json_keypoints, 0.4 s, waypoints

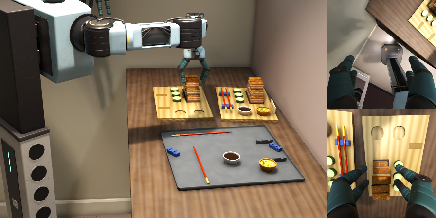R 539 -164 108, -5 -7 -100, -81 59 0, 59, tips 19 -38 131, 19 37 131, -19 37 131, -19 -37 131. L 349 219 335, 0 0 -100, 0 -100 0, 112, tips 19 66 131, 19 -66 131, -19 -66 131, -19 66 131. Base. Camera -676 -1403 789, 59 69 -43, 76 -65 2
{"right": {"points": [546.0, -154.7, 227.6, 571.1, -187.0, 108.2, 507.7, -140.4, 108.2], "thumb": [18.6, -37.6, 131.0], "index": [18.6, 37.3, 131.3], "middle": [-18.6, 36.9, 131.2], "ring": [-18.6, -36.9, 131.3]}, "left": {"points": [349.2, 219.4, 455.2, 349.0, 153.4, 335.3, 348.8, 285.1, 335.1], "thumb": [18.6, 66.1, 131.0], "index": [18.6, -66.1, 131.0], "middle": [-18.6, -66.1, 131.0], "ring": [-18.6, 66.2, 131.0]}, "base": [0.0, 0.0, 0.000]}

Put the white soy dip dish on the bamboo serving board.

{"right": {"points": [472.3, -296.5, 245.5, 492.4, -327.2, 125.7, 441.4, -276.2, 125.8], "thumb": [18.6, -34.2, 131.0], "index": [18.6, 34.4, 130.3], "middle": [-18.6, 34.8, 131.1], "ring": [-18.6, -34.8, 131.2]}, "left": {"points": [348.7, 218.5, 455.5, 348.7, 152.6, 335.6, 348.5, 284.3, 335.5]}, "base": [0.0, 0.1, 0.000]}
